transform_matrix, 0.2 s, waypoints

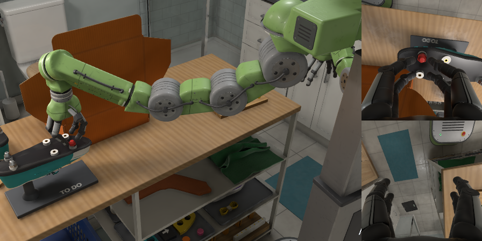R 416 -342 113, 0 0 -100, 0 100 0, 126, tips 18 -74 147, 18 74 147, -18 74 147, -18 -74 147. L 393 718 196, 7 1 -100, -23 97 -1, 24, tips 19 19 146, 18 -20 147, -18 -20 147, -18 19 146. Base. Camera -639 887 982, 71 -38 -59, -47 -88 1
right matrix: -1.000 0.000 -0.002 0.416 0.000 1.000 -0.001 -0.342 0.002 -0.001 -1.000 0.113; gripper: 0.126; thumb: 0.018 -0.074 0.147; index: 0.018 0.074 0.147; middle: -0.018 0.074 0.147; ring: -0.018 -0.074 0.147
left matrix: -0.971 -0.229 0.071 0.393 -0.229 0.973 0.011 0.718 -0.072 -0.005 -0.997 0.196; gripper: 0.024; thumb: 0.019 0.019 0.146; index: 0.018 -0.020 0.147; middle: -0.018 -0.020 0.147; ring: -0.018 0.019 0.146
base: 0.000 0.000 0.000

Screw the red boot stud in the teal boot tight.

right matrix: -1.000 0.000 -0.001 0.416 0.000 1.000 0.000 -0.342 0.001 0.000 -1.000 0.113
left matrix: -0.726 -0.685 0.055 0.390 -0.684 0.728 0.044 0.726 -0.070 -0.005 -0.998 0.194; gripper: 0.025; thumb: 0.019 0.020 0.146; index: 0.018 -0.021 0.147
